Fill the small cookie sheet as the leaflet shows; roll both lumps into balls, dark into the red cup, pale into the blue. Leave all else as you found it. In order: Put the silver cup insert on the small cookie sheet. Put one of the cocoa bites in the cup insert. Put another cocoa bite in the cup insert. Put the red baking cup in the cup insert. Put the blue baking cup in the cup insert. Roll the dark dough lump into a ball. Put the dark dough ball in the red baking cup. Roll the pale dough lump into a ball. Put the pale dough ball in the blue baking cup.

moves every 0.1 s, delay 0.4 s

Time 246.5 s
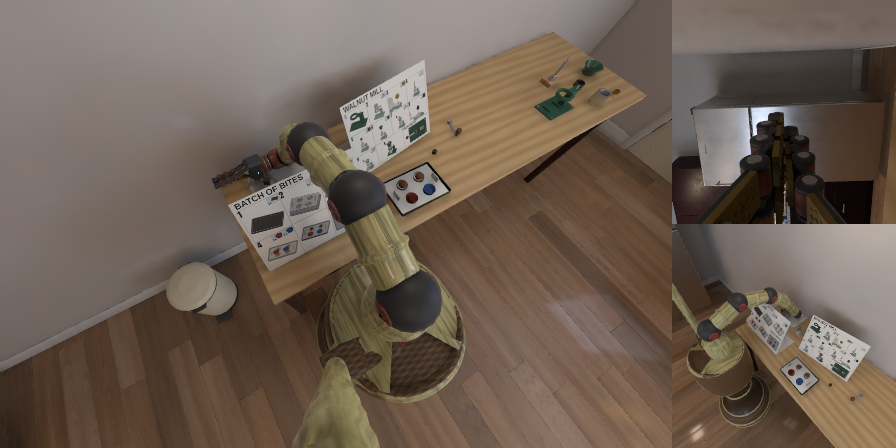C566 R395710385411500454500600500000e489628359

hold
R505493501501500498540
R508488503503500494540
R511490505506500489540
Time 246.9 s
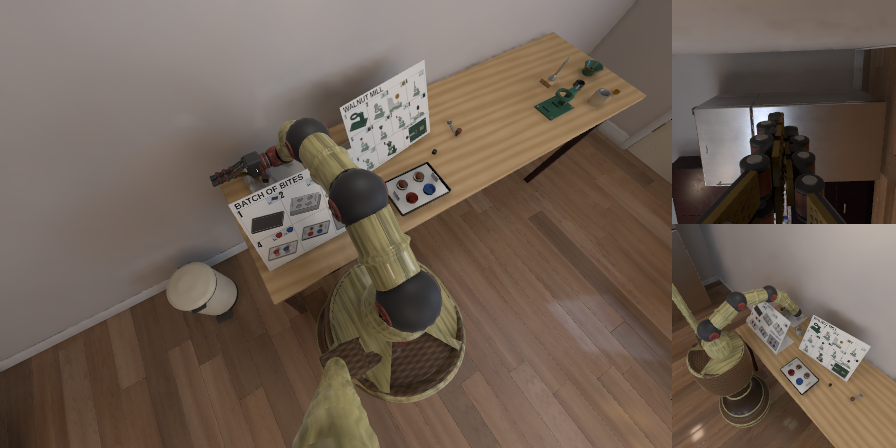C566 R395706385411500454500600500000e489624359

R513497505508500485540
R514501506509500483540
R514503507510500483540
R515503507510499483500
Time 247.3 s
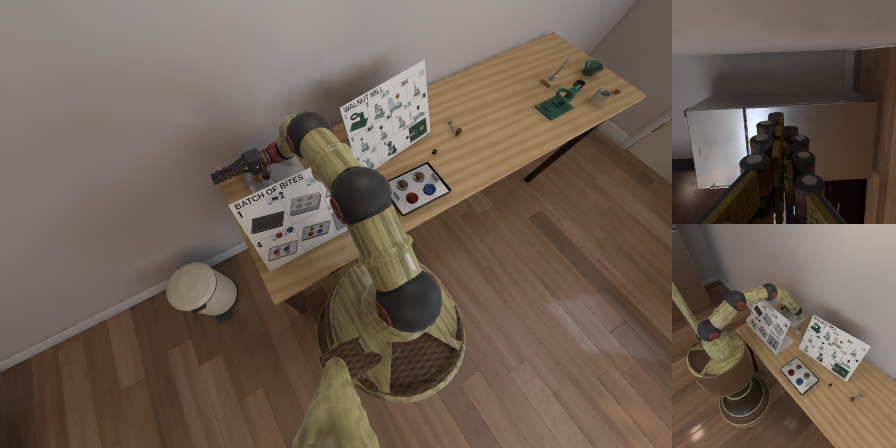C566 R397704386411507454506600503000e491619358

R515503507509499482500
R514502507509500482500
R514502506509500482500
R514502506510500483500
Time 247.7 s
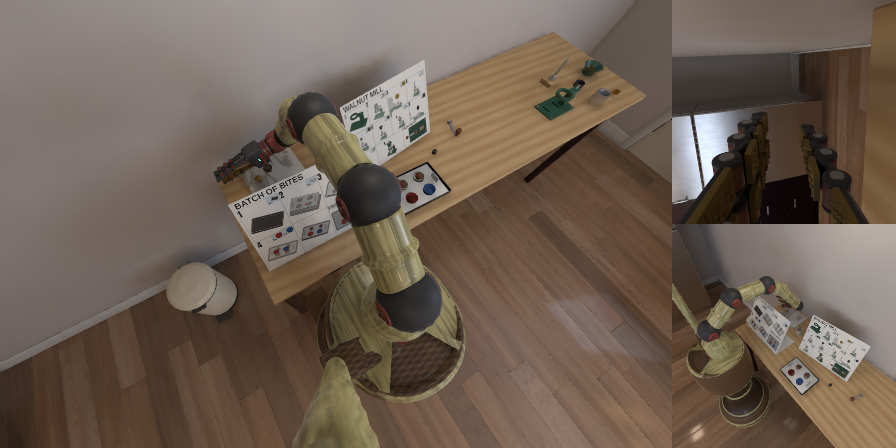C566 R402706389416534457530594516032e493605356

R514502506510500483500
R515503506509500482500
R515502507509500482500
R515503506509500482500
